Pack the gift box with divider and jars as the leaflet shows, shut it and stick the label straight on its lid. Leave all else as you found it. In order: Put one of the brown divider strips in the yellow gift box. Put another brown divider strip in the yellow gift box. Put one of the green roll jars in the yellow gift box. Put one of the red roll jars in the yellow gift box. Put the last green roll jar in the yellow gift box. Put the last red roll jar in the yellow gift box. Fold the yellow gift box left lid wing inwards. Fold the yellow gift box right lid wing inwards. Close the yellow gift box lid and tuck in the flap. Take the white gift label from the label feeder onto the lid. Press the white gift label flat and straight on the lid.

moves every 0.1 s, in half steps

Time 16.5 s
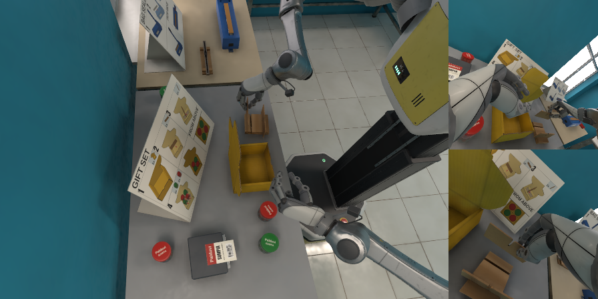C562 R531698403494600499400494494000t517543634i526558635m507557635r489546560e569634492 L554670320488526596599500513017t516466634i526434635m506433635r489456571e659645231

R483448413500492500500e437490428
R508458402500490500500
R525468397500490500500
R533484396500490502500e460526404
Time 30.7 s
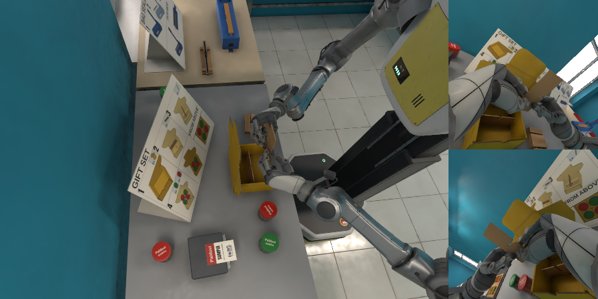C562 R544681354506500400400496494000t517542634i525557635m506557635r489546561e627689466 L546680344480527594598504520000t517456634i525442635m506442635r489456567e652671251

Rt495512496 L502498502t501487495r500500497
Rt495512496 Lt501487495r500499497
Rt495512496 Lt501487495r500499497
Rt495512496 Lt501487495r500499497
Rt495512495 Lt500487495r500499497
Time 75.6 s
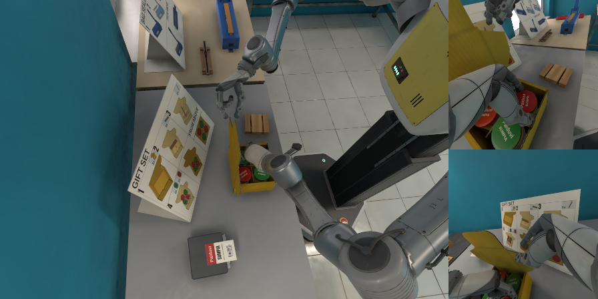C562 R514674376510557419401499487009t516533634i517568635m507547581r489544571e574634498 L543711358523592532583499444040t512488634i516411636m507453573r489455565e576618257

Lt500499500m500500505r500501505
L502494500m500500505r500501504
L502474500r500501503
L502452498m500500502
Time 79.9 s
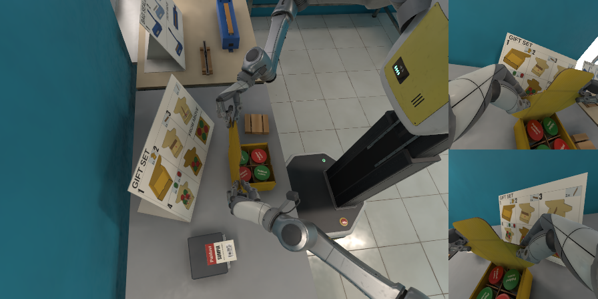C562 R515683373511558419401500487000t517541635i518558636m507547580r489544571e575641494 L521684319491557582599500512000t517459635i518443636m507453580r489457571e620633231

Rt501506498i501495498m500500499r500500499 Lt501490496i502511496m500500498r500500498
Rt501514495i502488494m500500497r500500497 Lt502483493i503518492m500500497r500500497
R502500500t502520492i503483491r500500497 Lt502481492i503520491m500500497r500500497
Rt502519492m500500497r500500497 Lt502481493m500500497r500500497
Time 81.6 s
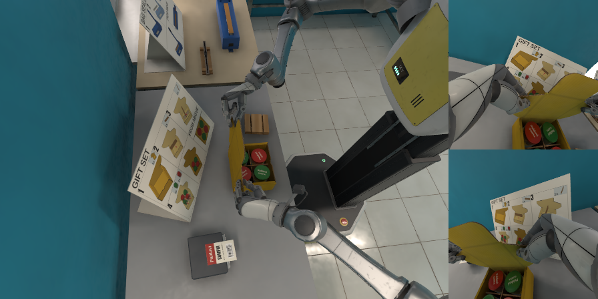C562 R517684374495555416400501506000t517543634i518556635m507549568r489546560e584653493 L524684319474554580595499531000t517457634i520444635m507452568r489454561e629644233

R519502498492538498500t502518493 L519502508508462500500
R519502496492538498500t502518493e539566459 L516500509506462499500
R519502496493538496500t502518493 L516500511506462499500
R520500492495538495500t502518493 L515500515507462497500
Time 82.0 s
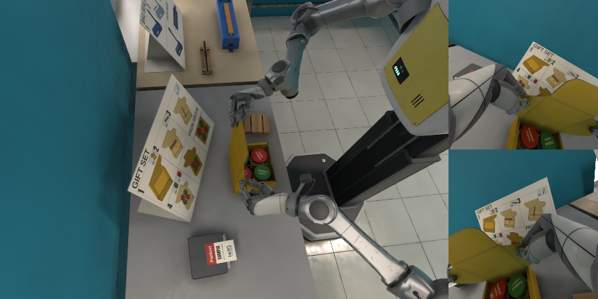C562 R519684374474551418405504532000t517543634i518557635m507549568r489546560e592666486 L526684320454551573584497555000t517457633i520444636m507452568r489454561e637658241

R520500490495538495500t502518493 L517500518507462495500e512562553
R519500486495538493500t501517493 L516500520507464495500e503558556
R520500484496538491500t501517494 L516498522505464493500e494556560
R520498480498538489500t501516494 L515498526506464491500e485556566
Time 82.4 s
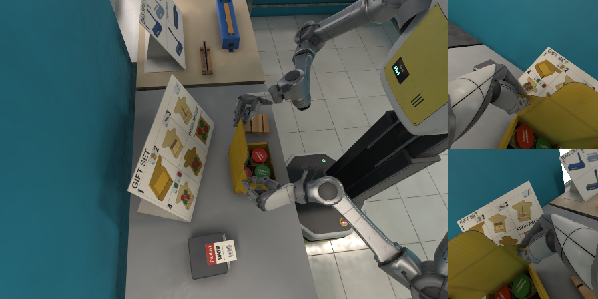C562 R522684373455551426418509556000t518544633i518558635m507549568r489546560e598677474 L528684321439550561566491574000t518456633i520443636m507452568r489454561e640669251

R521498478498536487500t501516494 L513498529504464489500e475554573
R517498475499534484500t501516494 L510498531503466484500t504485494m500499499r500499499e463548574
R516498473500530478500t501516494 L507498534504470478500
R512498472502524472500t501516494 L503498535506478473500
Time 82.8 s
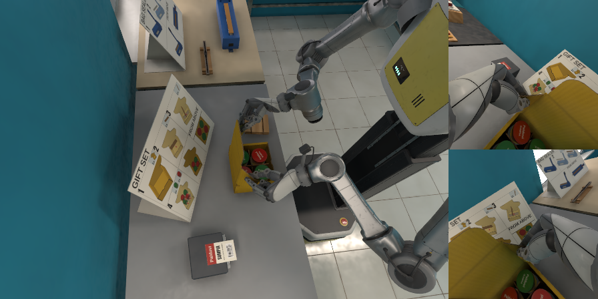C562 R525684370445556438435518574000t517544634i518557635m507549568r489546560e599684456 L530684324431556546545483588000t518456633i520443636m507451567r489453560e634679265

R508498471500516467500t501517493 L499496535507486467500
R506498471500508469500t501517493 L497496534506492471500t505484494
R504500470500502480500t501518493e480496449 L495498534506498481500t505483493i502521491
R504500472500500490500t501518493e482496468 L496500530504502491500t505482493
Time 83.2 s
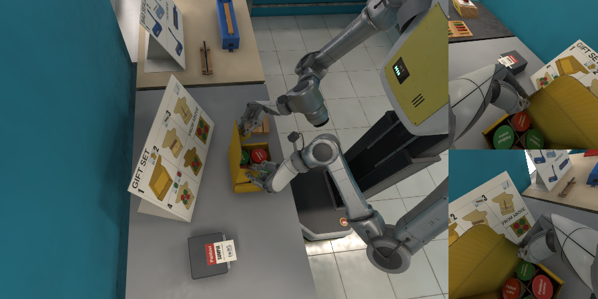C562 R526684366451566443446528579000t517542634i518559636m507549568r489546560e596686443 L530684329438566543533472590000t517458634i519442636m507451567r489453560e625682275

Rt502518493 Lt506482493
Rt502518493i504479491 L498504518501504496500t505481493
R503504486t502518493 Lt502481492
Rt502518493 Lt502481492
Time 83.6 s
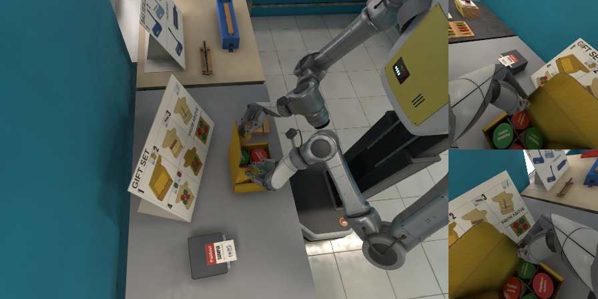C562 R526684365450567445448528581000t517542634i517560636m507549568r489546560e595685441 L530683330439567542532472591000t517459634i517441636m507451567r489453560e623682276

Rt502518493 Lt502480492
R511506486t502518493 L507508518504506501500t502480492
R524514484496494501500t502518493 L520514522504506503500t502480492e519504498
R536520485495494505500t502519492 L532522525503506507500t502480492e532508494
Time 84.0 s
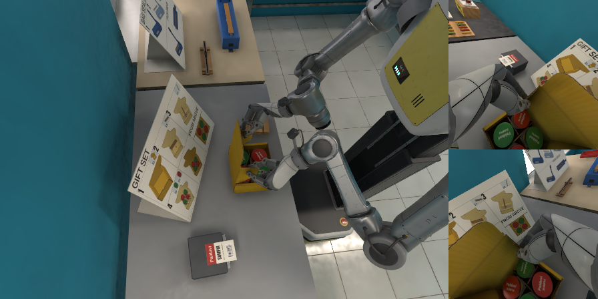C562 R527684365450567445448527581000t517541634i517560635m507549568r489546560e597686441 L532684330438566542532473591000t517459634i517440636m507451567r489453560e625682276

R541526488496494507500t502520492e556522505 L536526524503506507500t502480493e540508494
R538528491496494507500t502521492e564524507 L533530519503506507500t502480493e544508493
R534530495495494507500t502521492e554518517 L530532514503506507500t502479492e547506491
R528532502495494507500t502521492 L529534508502506509500t502478492e548504485
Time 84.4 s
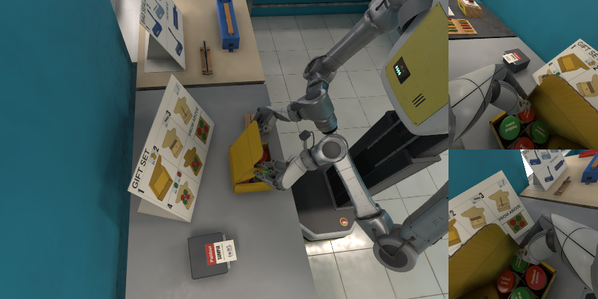C562 R535688365446563444445524580000t517540634i518560636m507549568r489546560e607690443 L539688332433562541534475591000t517461635i517440637m507451567r489453560e634684275

R525534509496494507500t502521492 L526536501503506507500t502478492e547500481
R522536511496494507500t502521492 L523538498500504508500t502478492e547498479
R523538509496496509500t502521492i503481492 L523538498500504510500t502478492i504522491
R522538504498496510500t502521492 L522540502500504510500t503478492
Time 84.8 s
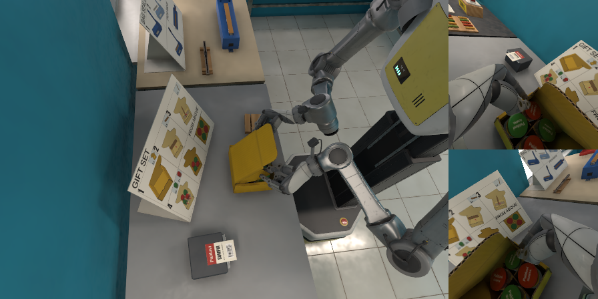C562 R539694367443558443443522579000t517541634i518558635m507549568r489546560e614691450 L543693331430558541536478591000t517461635i518443636m507451567r489453560e643684272

R520540502498496510500t502521492 L519544506500504510500t503478492e559510510
R516542501496496509500t502521492 L517544507500504508500t503478492i503520492e566516528
R514544501496498507500t502521492e545506511 L513546509500504508500t503478492e567516534
R512540500497496505500t503521492e553508498 L509540508501502506500t503478492e553512531
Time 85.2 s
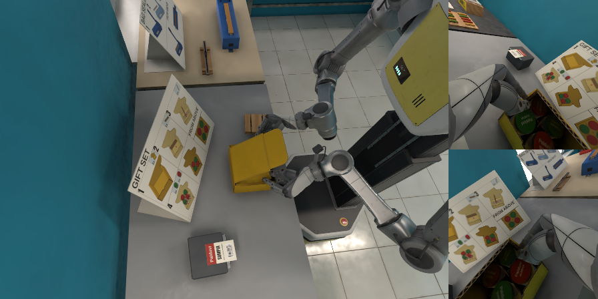C562 R542702368438553442441517579000t517540634i518557635m507549568r489546560e621692454 L547702331425552541538483591000t517461635i518443636m507451567r489453560e656687276

R509532498497496504500t503521492e547508497 L507534505501502506500t503478492i503519492e540508524
R506520499t501511497i501491497e526504501 L505522505t502489497i502510497e524504515
R502510498498498500500t500501500i500499500 L501512504t500501500i499500500e511500504
Rt500500499i500501500
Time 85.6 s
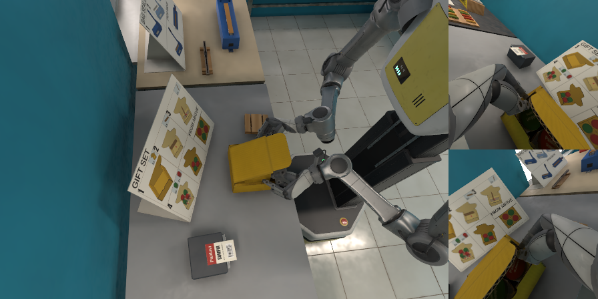C562 R543707368437551442440516579000t516538635i518558635m507549568r489546560e628693453 L548706331424550541538484591000t516463635i519443636m507451567r489453560e662688280

Rt500500499 Li499499500
Ri500501499 Lt500499500
Rt500500499i500501500 Lt500500499i499499499
Rt499496500i499505500m500500501r500500501 Lt499503499i498491500m500500501r500500501
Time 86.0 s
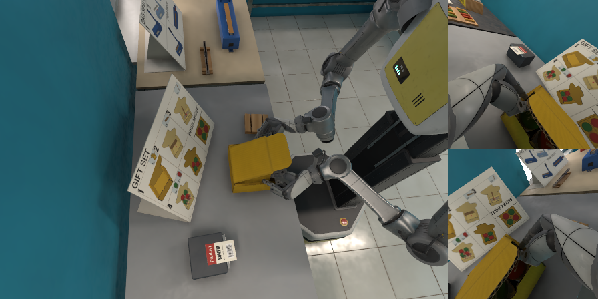C562 R543707368437551441440517578001t516538634i518560635m507549568r489546560e627693453 L548706331424550542539483591002t516465635i518443636m507451567r489453560e662688279

Rt499495500i499507500m500501504r500498505 Lt499505499i497483500m500501506r500502505
Rt499497501i498507500m500499507r500497507 Li498483498m500501505r500501505
Rt500500501i499504500m500499504r500497507 Lt500501500i499490497m500501507r500501506
Rt500501500i499503501m500498505r500499506 Lt500498500i500499499m500499504r500501506
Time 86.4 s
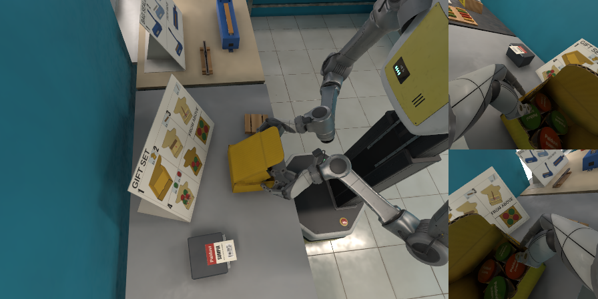C562 R543707368437551441440517578007t516533635i517566635m507548574r489543567e627693453 L548707332424550542539483590014t515469634i516426634m507452573r489455565e662688279

Rm500498504 Lt501496500i501506501m500499504
Rm500499504 Li501507501m500500502r500501503
Ri499503501r500500501 Lm500500502r500501502
Rm500501502 Li500503500m500500502
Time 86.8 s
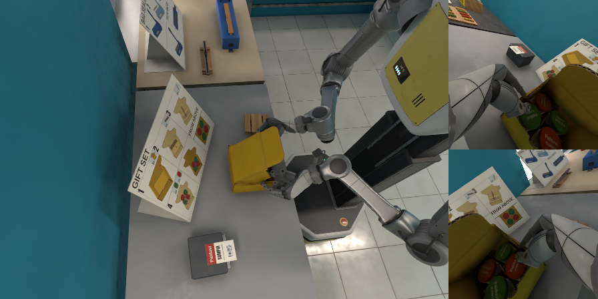C562 R543706368437551441440517578005t516534634i517566635m507546578r489543570e627693453 L548707332424550542539483590008t516466634i517432635m507452577r489456570e662688279

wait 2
Ri499504501 Lm500501501
L500500500
Lm500501501
hold
L502500502
R504502503 L504500501
R518500510i498505501 L521500498
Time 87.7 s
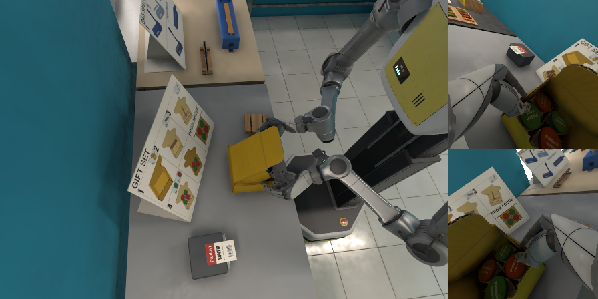C562 R544706368437550441440517578006t516534634i517566635m507547580r489543571e627693453 L548707331424550542539483590006t516465634i517434635m507453580r489457571e662688279

R535500519 L538500493i499500500
R546500524i499502500 L549498491e555494499
R544498525i500498499 L550494494498502502500e563494511
R522492531501494496500i500497499 L546486503488506508500
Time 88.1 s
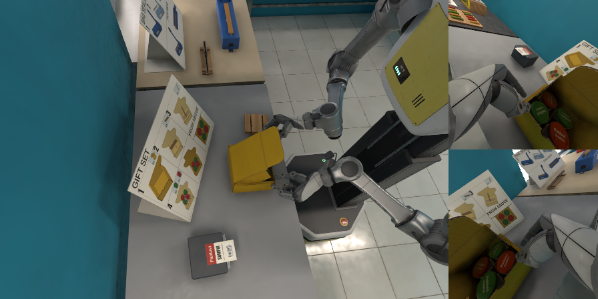C562 R551707372437551441440517578007t516534634i516569636m507547580r489543571e634692458 L556707330425550542540484590006t516465634i517433635m507453580r489457571e672687279

R496486538502486490500i500498500e485482554 L542478515477510514500
R469478545504478482500i500499500e454474568 L536472524470512518500
R447472549504472478500t500498500i500502500e430464576 L531468527467514520500
R438470543505470476500t499494500i500506500e412456574 L527466528467516520500
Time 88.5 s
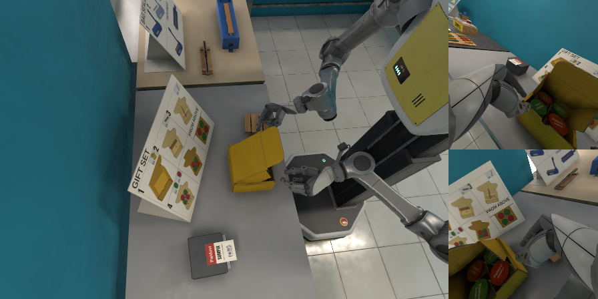C562 R545703381455559433430523568008t516533634i517568635m507547580r489543571e627687471 L565700334422550538549509587006t516465634i517433635m507453580r489457571e678685278

R436472534507468475500t499491500i500509500e401448566 L525466527467516520500t500502500i500498500
R436474524507468475500t498490500i499510500e395440556 L522466525467514520500t500503500i500497500
R436476516507468475500t498489500i499511500e395434546 L520466524467514520500
R435480507505470475500t498489500i500511500e393432534 L516466524467516520500
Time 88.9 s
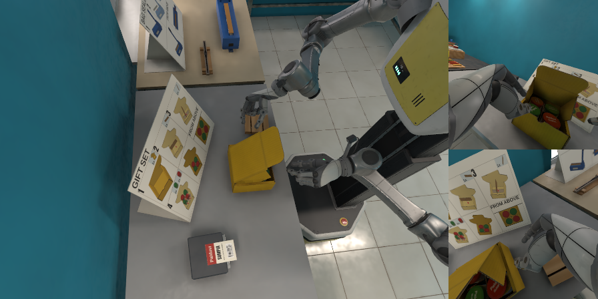C562 R533698385482568429422534552027t514521634i516581636m507547580r489543571e606676482 L569694339419548535554535577010t516468634i517431635m507453580r489457571e678683275

R435482499505470475500t498489500i500511500 L514466523467516520500
R437486487507468475500 L512464521467516520500
R439490478507468475500 L508464520470516518500
R445494469507468475500 L504462519469516520500
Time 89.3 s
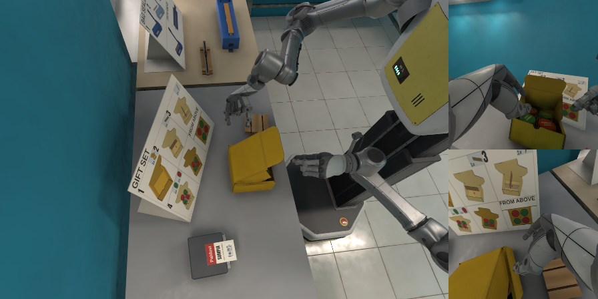C562 R521697382510571430419546536040t512512634i516590636m507547580r489543571e586663484 L570686343417545533555558560010t515468634i517431635m507453580r489457571e675682271

R451494462507470475500 L500462518467516520500
R458498453507470475500 L496462518467516520500
R466500444505470475500 L493460517470516518500
R474504438505468475500 L487460516468516518500
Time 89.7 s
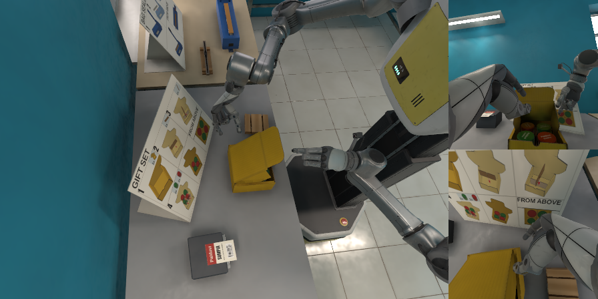C562 R513697372537569438423560520041t512512634i516590636m507547580r489543571e568653474 L569678347415541532551576539010t515468634i517431635m507453580r489457571e669681266

R482504435507468477500 L483462515467516520500
R489504433507470477500 L477462514467514520500
R498506430507470477500 L471462513470514518500e439484469
R509510426507470477500 L467466514472514517500
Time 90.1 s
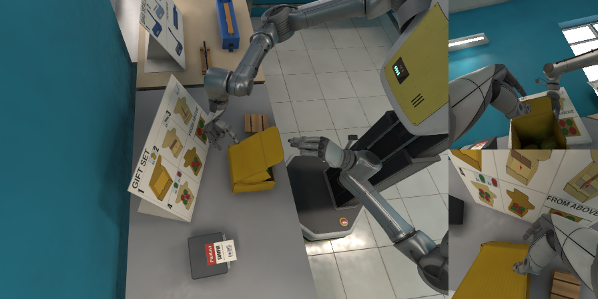C562 R512698361559564450430571508041t512512634i516590636m507547580r489543571e556647456 L564672349413538531544588518010t515468634i517431635m507453580r489457571e659679261

R515512425507470477500 L467472512474514515500
R519512436506476481500 L480484506484508509500
R518510453503482486500
R513504474 L504498503
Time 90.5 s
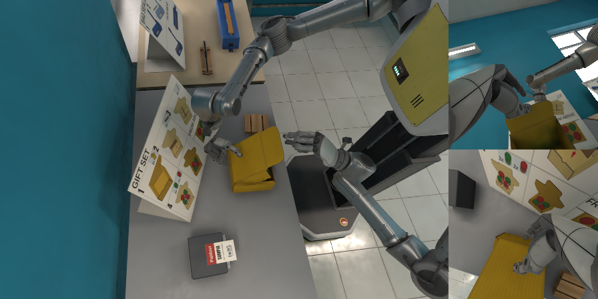C562 R516701348575555464441580499041t512512634i516590636m507547580r489543571e551644437 L559668350412536532539592504010t515468634i517431635m507453580r489457571e651676258

R507500493
hold
hold
hold
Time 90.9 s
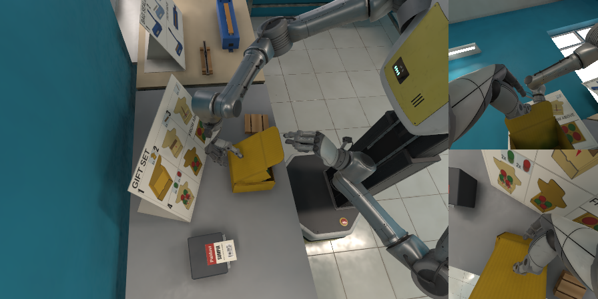C562 R516701347576555465441581498041t512512634i516590636m507547580r489543571e551644435 L559668351412536532539592504010t515468634i517431635m507453580r489457571e651676258

hold
R510504502500498498500 L488510498
R516512503501498496500 L476522497t500498500i500501500
R518518504501500496500 L472528496t501495500i500505500
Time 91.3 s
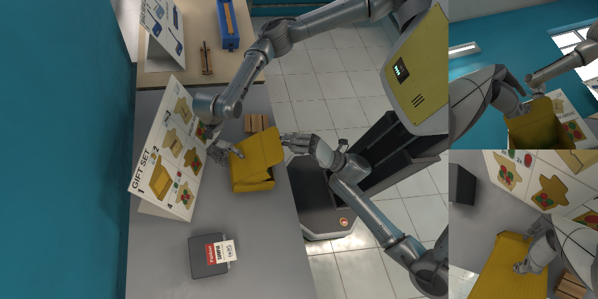C562 R518703347577554465442582498041t512512634i516590636m507547580r489543571e551645435 L556671350412535532539592504009t516467634i517431635m507453580r489457571e650676258

R515518505501500496500 L476524499
R511510504 L486514499t501496500i501505500
L496506501500500500500t501496500i501505500
Li501505500
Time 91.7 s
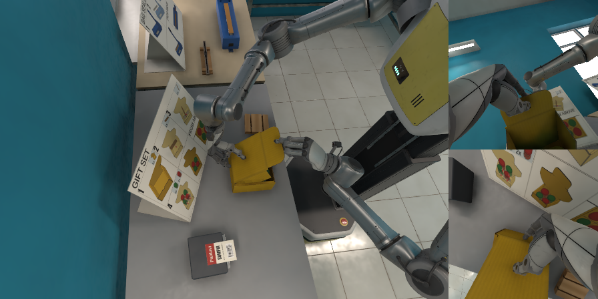C562 R520704347578553466443582499041t512511634i516590636m507547580r489543571e552646435 L553674350412535532539592505000t517462634i518438636m507453580r489457571e647676258

Lt500502500i500505500
Li500505500
Lt500499500
R504498501500500500500 Lt501490498i501507497m500500499r500500499
